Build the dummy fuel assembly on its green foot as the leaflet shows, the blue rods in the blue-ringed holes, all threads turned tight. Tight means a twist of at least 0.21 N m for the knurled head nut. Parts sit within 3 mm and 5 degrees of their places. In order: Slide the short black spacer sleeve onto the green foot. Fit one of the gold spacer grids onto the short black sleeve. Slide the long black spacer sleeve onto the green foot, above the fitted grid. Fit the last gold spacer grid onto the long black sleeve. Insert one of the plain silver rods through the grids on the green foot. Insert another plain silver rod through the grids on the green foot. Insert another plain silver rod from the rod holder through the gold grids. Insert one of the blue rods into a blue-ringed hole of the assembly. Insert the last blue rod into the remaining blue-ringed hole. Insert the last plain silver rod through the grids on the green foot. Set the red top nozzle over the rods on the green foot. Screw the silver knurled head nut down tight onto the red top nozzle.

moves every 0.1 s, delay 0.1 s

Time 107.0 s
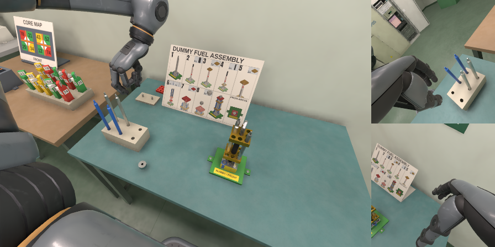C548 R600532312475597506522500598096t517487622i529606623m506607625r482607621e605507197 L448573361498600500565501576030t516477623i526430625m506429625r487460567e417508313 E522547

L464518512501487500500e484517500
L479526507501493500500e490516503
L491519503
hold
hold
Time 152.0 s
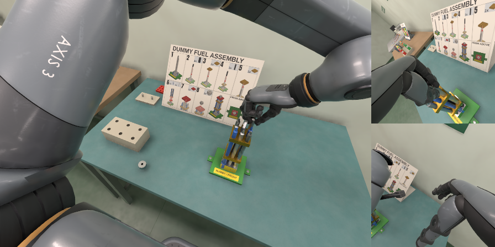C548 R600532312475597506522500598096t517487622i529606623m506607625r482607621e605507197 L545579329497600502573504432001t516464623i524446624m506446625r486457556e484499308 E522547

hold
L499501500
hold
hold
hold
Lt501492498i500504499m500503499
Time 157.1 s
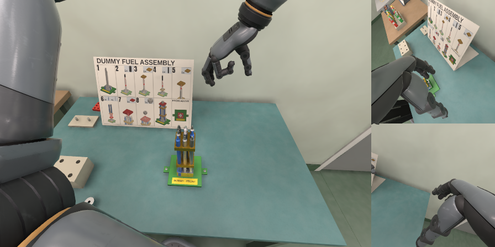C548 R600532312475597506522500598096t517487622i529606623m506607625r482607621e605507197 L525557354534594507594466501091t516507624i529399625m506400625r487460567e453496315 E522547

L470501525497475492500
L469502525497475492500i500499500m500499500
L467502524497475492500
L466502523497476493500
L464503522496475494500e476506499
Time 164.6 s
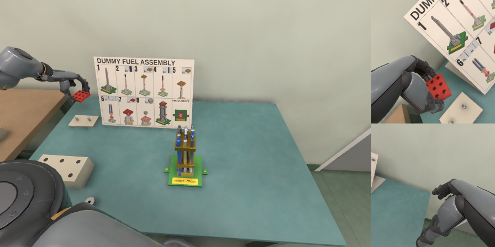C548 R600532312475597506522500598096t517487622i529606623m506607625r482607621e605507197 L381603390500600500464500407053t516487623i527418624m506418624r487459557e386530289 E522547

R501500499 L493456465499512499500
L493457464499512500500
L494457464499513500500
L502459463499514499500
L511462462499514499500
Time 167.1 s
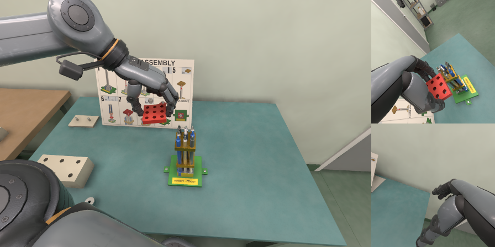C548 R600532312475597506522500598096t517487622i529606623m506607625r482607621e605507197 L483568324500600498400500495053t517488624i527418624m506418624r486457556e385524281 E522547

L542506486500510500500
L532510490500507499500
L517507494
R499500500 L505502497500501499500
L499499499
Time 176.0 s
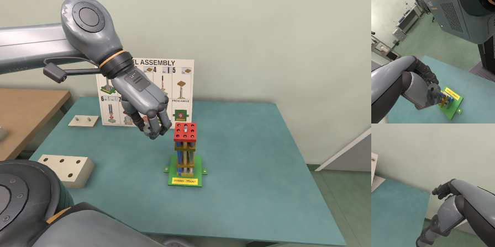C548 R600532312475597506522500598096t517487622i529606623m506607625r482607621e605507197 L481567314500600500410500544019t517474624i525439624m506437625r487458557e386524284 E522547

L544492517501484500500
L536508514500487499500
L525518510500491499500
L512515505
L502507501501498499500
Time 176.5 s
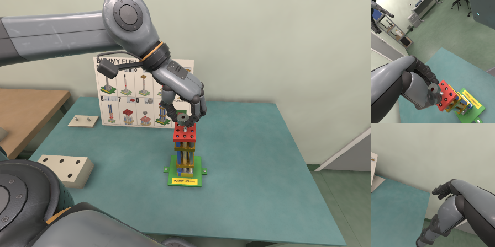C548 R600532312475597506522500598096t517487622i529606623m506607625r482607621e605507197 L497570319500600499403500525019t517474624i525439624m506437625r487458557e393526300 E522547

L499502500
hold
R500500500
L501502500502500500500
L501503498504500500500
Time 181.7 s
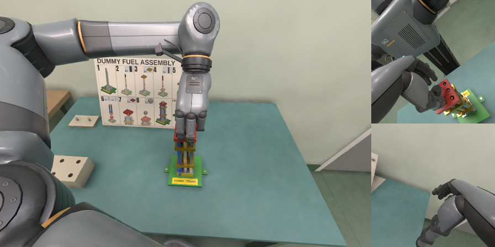C548 R600532312475597506522500598096t517487622i529606623m506607625r482607621e605507197 L500575316500600500504500600042t519486624i526427625m506427624r487459566e421531326 E522547

L505499479500494500500
L495499478500494500500t498493499
L485499481500494500500t501491499
L479500494500493500500t504491500
R497499501 L478501508500493500500t507495500
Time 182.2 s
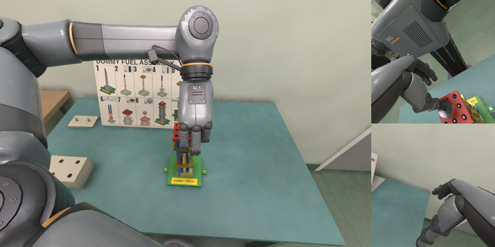C548 R600532312475597506522500598096t517487622i529606623m506607625r482607621e605507198 L497575309499600500493500600032t512476623i526427625m506427624r487459566e414530323 E522547

L485501518500493500500t507501501
L495501522500493500500t505506501
L506502521500493500500t502508501
L515501516500493500500t499509501
R502500499 L520500507500494500500t497508501
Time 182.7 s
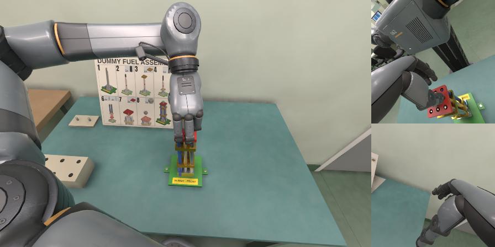C548 R600532312475597506522500598096t517487622i529606623m506607625r482607621e605507198 L497575317500600500480500598035t522479623i526427625m506427624r487459566e413530321 E522547

L521500497500494500500t495505500
L517500488500494500500t495501500
L511500482500494500500t496497500
L501500478500494499500t498493500
L491500478500494499500t501491499
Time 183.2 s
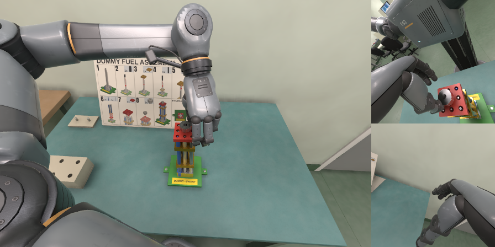C548 R600532312475597506522500598096t517487622i529606623m506607625r482607621e605507197 L503575312500600500469500595045t511489624i526427625m506427624r487459566e415530322 E522547

L482500488500494500500t505489500
R496499499 L476500501500493500500t509492500
R496499501 L479501513500492500500t508499501
R497500503 L487502521500493500500t506505501
L500502523499493500500t503508501e500498499
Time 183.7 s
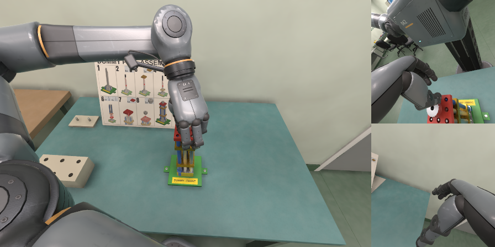C548 R600532312475597506522500598096t517487622i529606623m506607625r482607621e605507198 L496575313500600500459500591029t520473623i526427625m506427624r487459566e407530317 E522547

R502501501 L510501519499493500500t500509501
R503500499 L518500510500494500500t498506501
L521500502501494500500t496503500
L518500493501494500500
L514499486500494500500t497496499
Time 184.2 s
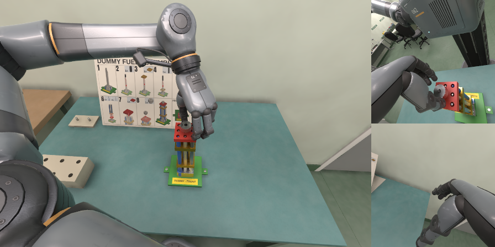C548 R600532312475597506522500598096t517487622i529606623m506607625r482607621e605507197 L504575318500600500448500585044t518488624i526427625m506427624r487459566e411529319 E522547

L507499479500494500500t498493499
L498499476500494500500t501490500
L486499483500494500500t505490500
L476500494500493500500t508493500
R496499500 L476501507500493500500t507499501
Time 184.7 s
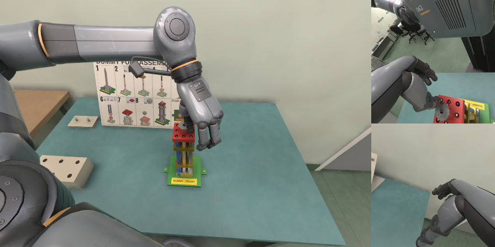C547 R600532312475597506522500598096t517487622i529606623m506607625r482607621e604507198 L501575311500600500439500579029t515473622i526427625m506427624r487459566e404528315 E522547

L482502517500493500500t505505501
L493502522499493500500t502507501
L502501522500494500500t499508501
R502500500 L505500513500497500500t498506501
Lt497504501
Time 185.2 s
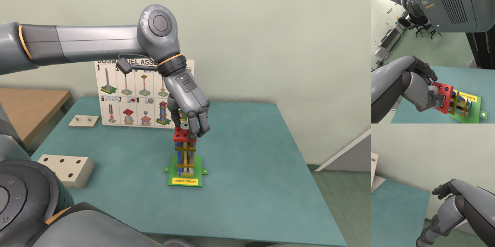C548 R600532312475597506522500598096t517487622i529606623m506607625r482607621e605507197 L498575319500600500431500572036t520480624i526427625m506427624r487459566e402529312 E522547

Lt498500500
Lt498498500
R500500500
Lt499498500
L505500501500499500500
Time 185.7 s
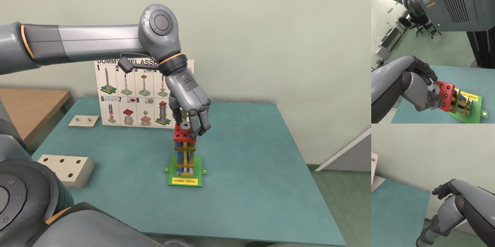C548 R600532312475597506522500598096t517487622i529606623m506607625r482607621e605507197 L498575319500600500431500572036t517480624i526427625m506427624r487459566e402529313 E522547

L514501503500497500500
L519501501500496500500
L521500494500496500500t500496499
L517500484500496500500
L508500475500496500500t501493499
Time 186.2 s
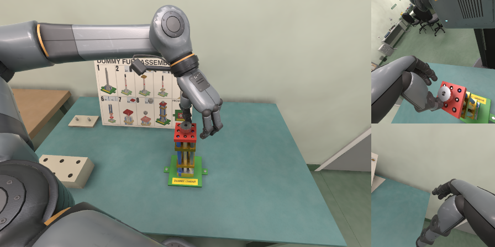C548 R600532312475597506522500598096t517487622i529606623m506607625r482607621e605507197 L506576318500600500427500568040t515484624i526427625m506427624r487459566e407529316 E522547

L495500476500496500500t503493499
L481500484500496500500t505495500
R497499500 L474500496500495499500t505499500
L476501509500495499500t504503501
L485501518500495500500t501504501
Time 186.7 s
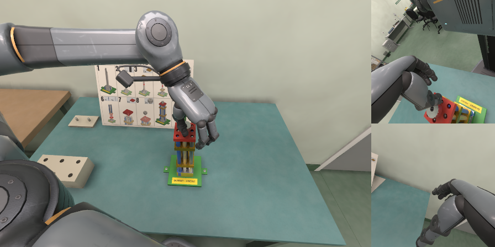C548 R600532312475597506522500598096t517487622i529606623m506607625r482607621e605507198 L500575312500600500422500562031t518475623i526427625m506427624r487459566e401528311 E522547

L496500522499496501500t499504501
L507500519499496501500t498503500
R501500499 L516500515500496500500t497502500e511498512
L520500507501496500500
L522499497500496500500t498498500
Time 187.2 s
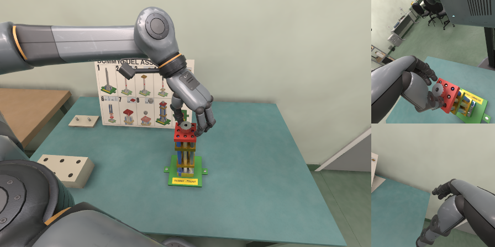C548 R600532312475597506522500598096t517487622i529606623m506607625r482607621e605507197 L503576321500600500417500555038t516482624i526427625m506427624r487459566e402528312 E522547

L519500486500496500500t499497500
L512500477500496500500t501494499
L499499476501496500500
L484499481500496500500t505496500
L475500491500495499500t505501501
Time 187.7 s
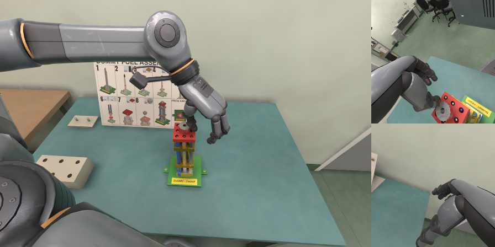C548 R600532312475597506522500598096t517487622i529606623m506607625r482607621e604507197 L506575313499600500413499549031t515475622i526427625m506427624r487459566e401527311 E522547

R497499501 L474501504500495499500t504503501
L481501515500495500500t502506501
L491501522499496500500t500506501
L503501521499496500500t499503500
R502500499 L513500517500496501500t498501500
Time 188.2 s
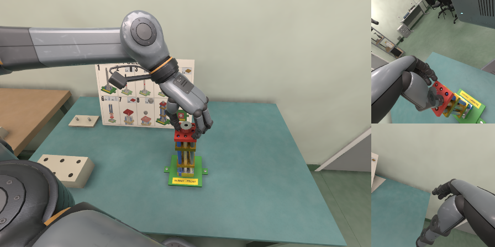C548 R599532312475597506522500598096t517487622i529606623m506607625r482607621e605507197 L499576319500600499409501542036t519480624i526427625m506427624r487459566e396527305 E522547

L519499510501496501500
L522499500501496500500t498498500
L520500490500496499500
L515500480500496500500t501495499
L503499476500496500500
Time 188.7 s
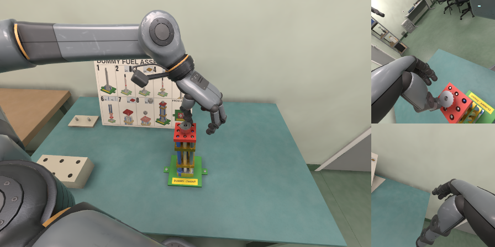C548 R600532312475597506522500598096t517487622i529606623m506607625r482607621e605507197 L509576319500600500406500535037t513481623i526427625m506427624r487459566e402527311 E522547

L488499478500496500500t505497500
L477500487500495500500t505500501
R497499500 L474501499500495500500t504505501
L478501511500495499500t502506501
L487501519499496500500t500506501
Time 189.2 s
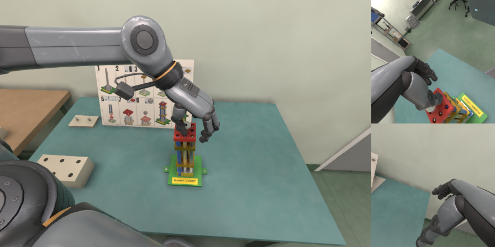C548 R600532312475597506522500598096t517487622i529606623m506607625r482607621e605507198 L501575315500600500404500528032t519476623i526427625m506427624r487459566e396526304 E522547

L493501518500497500500t499505501
R502500500 L495501510t498502500
L496500502t498500500
hold
L499500500t499499500
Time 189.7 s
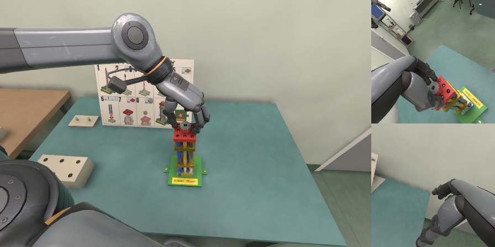C548 R600532312475597506522500598096t517487622i529606623m506607625r482607621e605507198 L497576320500600500403500524037t518481624i526427625m506427624r487459566e393526300 E522547

hold
hold
Lt500494500i499506500m500505500
hold
Lt500494500i499506500m500505500
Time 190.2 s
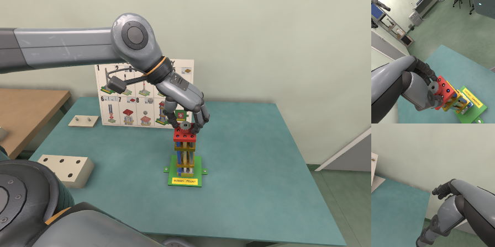C548 R600532312475597506522500598096t517487622i529606623m506607625r482607621e605507198 L497576320500600500403500524028t517476624i525431625m506431624r487459566e393526300 E522547

Lt500495500i499506500m500505500
Lt500495500i500501500m500505500
Lt500498499m500505500
Li500503499m500501500
Lt501489497i499509498m500504498r500500499
Lt501481495i499513497m500507497r500500497
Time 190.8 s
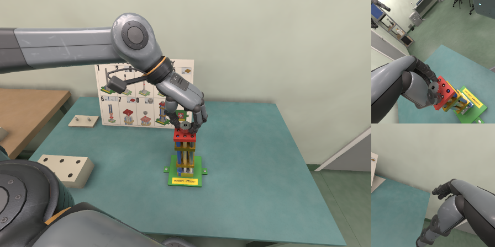C548 R600532312475597506522500598096t517487622i529606623m506607625r482607621e605507197 L497576320500600500403500524020t517472623i525434625m506436624r487459566e393526300 E522547

Lt502480495m500508497
L499500500500512500500r500500497
L500500500500535501500t502481494i499513496m500508497r500500497
L501500500500551501500t502480493m500509496e530505539
L500500499499557501500t500478492i499516495m500510495r500500497
L500499497500557500500t497476491i499517495m500510496
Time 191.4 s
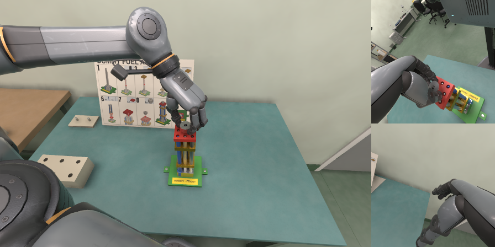C548 R600532312475597506522500598096t517487622i529606623m506607625r482607621e605507197 L497576320500600500429500570017t522470623i525433625m506438624r487459561e404528313 E522547

L499499496500557500500i499518494m500509496r500500497
R498499498 L498499497500557501500t494476491e545503530
L498499497500558501500i499516495r500499498
L497499497500545501500
R498499499 L497499498500523500500
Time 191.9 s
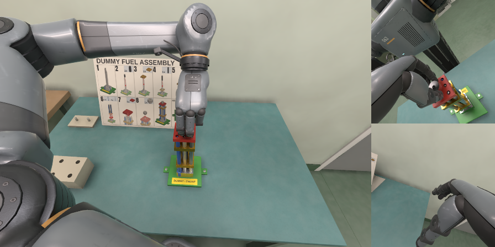C548 R600532312475597506522500598096t517487622i529606623m506607625r482607621e604507197 L497576320500600500523501597017t522471624i525435625m506438624r487459558e424531327 E522547

Lt493475491r500499499
hold
L501499498
L501500498501511500500t492475490i499512496
L501500498501530500500e520492505
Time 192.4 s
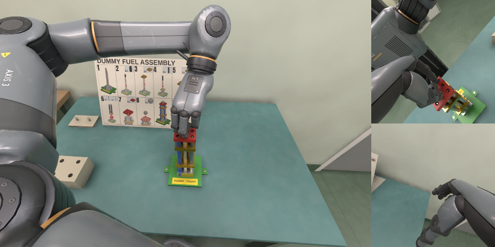C548 R600532312475597506522500598096t517487622i529606623m506607625r482607621e605507197 L497576320500600499534500594017t522471624i525436625m506437624r486458557e426531328 E522547

R501500498 L501499498500533500500e521486503
L503499497500519500500t498475490i499510496m500512495
hold
hold
Lt496478492
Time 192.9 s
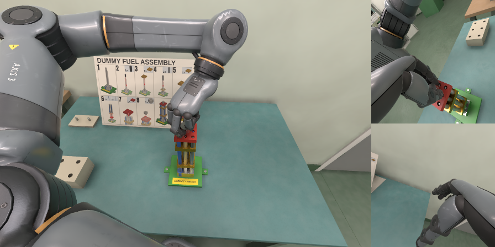C548 R600532312475597506522500598096t517487622i529606623m506607625r482607621e605507197 L497576320500600500564500577013t524468623i525441623m506436624r486458557e432527329 E522547

Lt497489497i500504499m500506498
R502500498 L504497495t499500500i500500501m500500501e502495499
Lt500501500i500499500m500499500e502492498
Lt499501500i500499500m500498500
L503493497500496500500t498501499i500499499m500498499
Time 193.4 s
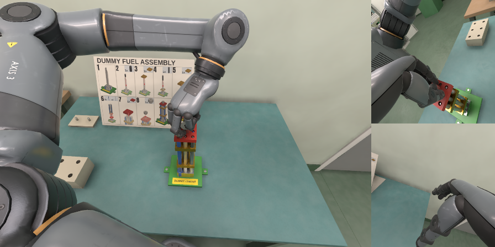C548 R600532312475597506522500598096t517487622i529606623m506607625r482607621e605507197 L497575320500600500565500576018t526472623i525438624m506435625r486458557e432525328 E522547

L502484498500489500500t498500499i500499499m500497500e495492496
R500500500 L495478501501484500500t496506500i501491500m500492500r500501504e487489492
L485478504501482500500t494513500i502483500m500487500r500501505e478491489
L472483507500483500500i501485501m500489500r500501505
R498499501 L460488510500486500500t496508500r500501505
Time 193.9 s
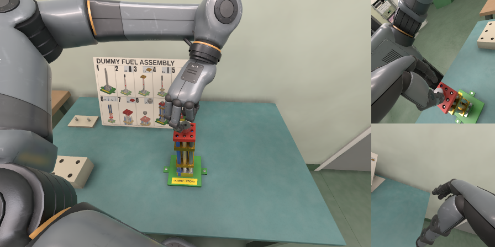C548 R600532312475597506522500598096t517487622i529606623m506607625r482607621e605507198 L493567321500600500545500589040t520481623i526425624m506424624r487459561e422522324 E522547

L452492512500487500500r500501505
L450493513499488500500
R500500499 L454493512500489500500e466499472
R501500499 L461494510500490501500r500500501e474490471
R502500499 L466494509500492501500e482485473
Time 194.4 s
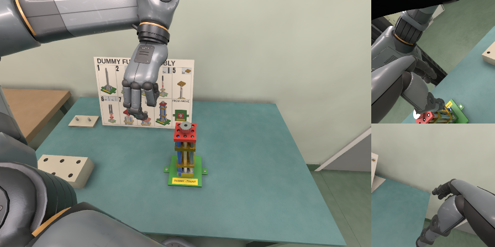C548 R600532312475597506522500598096t517487622i529606623m506607625r482607621e605507197 L469562327500600500523500597049t517486623i527420625m506420624r487460566e403521309 E522547

L477496506500495500500e489489481
L490499503e496495492
L498500501500499501500
hold
hold
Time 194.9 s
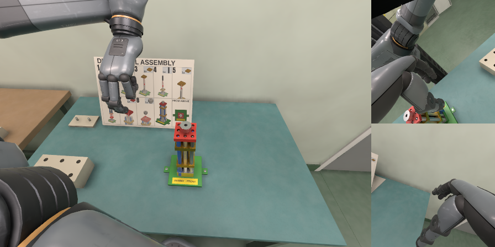C548 R600532312475597506522500598096t517487622i529606623m506607625r482607621e605507197 L461561330500600500516500599050t517486623i527420625m506420624r487460567e400518304 E522547

hold
hold
hold
hold
hold
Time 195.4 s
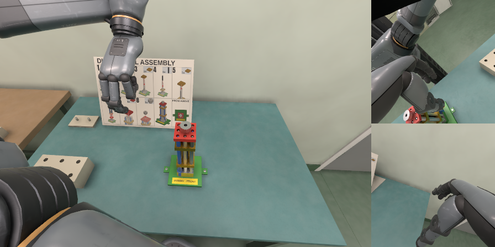C548 R600532312475597506522500598096t517487622i529606623m506607625r482607621e605507197 L461561330500600500516500599050t517486623i527420625m506420624r487460567e400518304 E522547

hold
hold
hold
hold
hold
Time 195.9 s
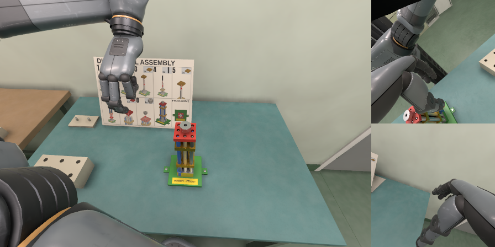C548 R600532312475597506522500598096t517487622i529606623m506607625r482607621e605507198 L461561330500600500516500599050t517486623i527420625m506420624r487460567e400518304 E522547

done
